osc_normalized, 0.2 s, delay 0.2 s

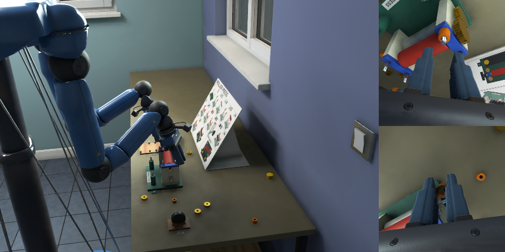R 447 -148 147, 26 -22 -94, -63 -78 0, 16. L 445 50 163, 16 -31 -94, 90 44 0, 26. Base. Camera -76 -1279 868, 41 81 -42, 89 -46 -3

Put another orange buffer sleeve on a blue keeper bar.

[0.005, 0.058, -0.035, -0.004, -0.003, 0.030, 0.77, 0.000, 0.000, 0.000, 0.000, 0.000, 0.000, 0.45, 0.000, 0.000, 0.000]
